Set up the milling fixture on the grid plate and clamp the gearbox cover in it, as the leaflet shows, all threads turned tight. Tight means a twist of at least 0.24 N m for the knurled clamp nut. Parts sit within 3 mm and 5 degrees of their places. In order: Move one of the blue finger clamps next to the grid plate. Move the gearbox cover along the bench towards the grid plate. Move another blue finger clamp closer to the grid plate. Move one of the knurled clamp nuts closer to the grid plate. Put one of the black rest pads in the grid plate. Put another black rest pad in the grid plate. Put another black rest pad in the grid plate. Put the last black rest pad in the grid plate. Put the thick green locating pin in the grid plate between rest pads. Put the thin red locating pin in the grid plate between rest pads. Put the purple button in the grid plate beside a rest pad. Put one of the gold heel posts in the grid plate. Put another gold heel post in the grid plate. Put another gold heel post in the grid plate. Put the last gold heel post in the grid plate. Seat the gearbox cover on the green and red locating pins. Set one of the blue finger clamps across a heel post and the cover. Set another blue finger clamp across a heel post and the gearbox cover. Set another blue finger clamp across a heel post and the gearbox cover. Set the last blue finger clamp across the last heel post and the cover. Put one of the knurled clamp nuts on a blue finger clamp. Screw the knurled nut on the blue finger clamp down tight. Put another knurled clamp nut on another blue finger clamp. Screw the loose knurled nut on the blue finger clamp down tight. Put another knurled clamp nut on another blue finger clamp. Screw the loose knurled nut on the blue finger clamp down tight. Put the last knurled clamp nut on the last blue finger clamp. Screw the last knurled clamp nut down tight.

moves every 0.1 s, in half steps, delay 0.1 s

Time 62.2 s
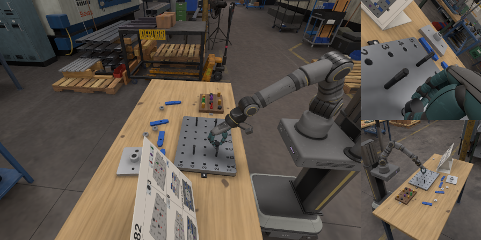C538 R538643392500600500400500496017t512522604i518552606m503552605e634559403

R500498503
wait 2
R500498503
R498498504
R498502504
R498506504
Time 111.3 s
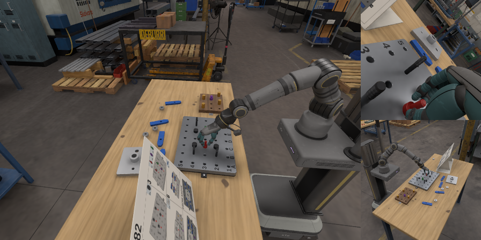C538 R527644394494600500400494497017t513525605i518555606m503555605e626565402

hold
hold
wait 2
R500482503
R500464503t500498500i499501500m500502500
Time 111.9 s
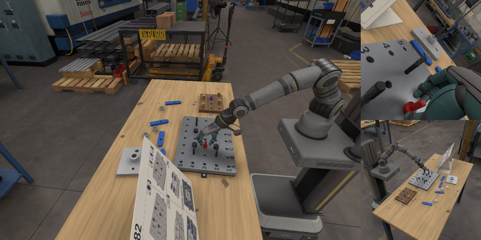C538 R527644394494600500400494497024t513521605i518558606m503557605e626565402

R501442507500506500500t500495500i499504500m500505500
R503430519499514499500
R510426547499524499500
R516430580500532497500
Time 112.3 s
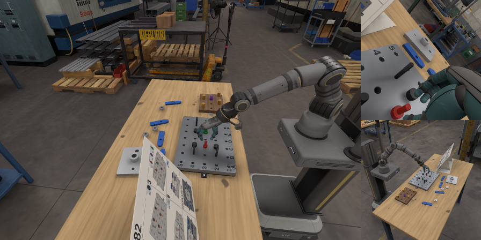C538 R527635395494600500400494501032t513517605i517561606m503562605e629563402

R521448610500538497500
R525468626500540497500
R529488633500540497500
R529500636501540499500
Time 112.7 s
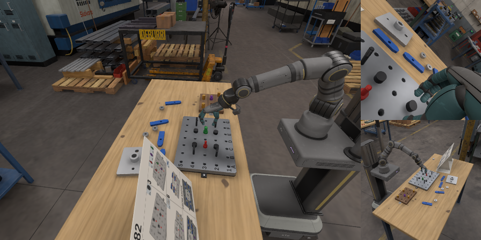C538 R531627416496600501403496525033t513517605i517562606m503562605e634559404

R527506637501542499500e498498507
R527508637499542499500e490504507
R527510637499542499500e484506509
R529510636499540499500
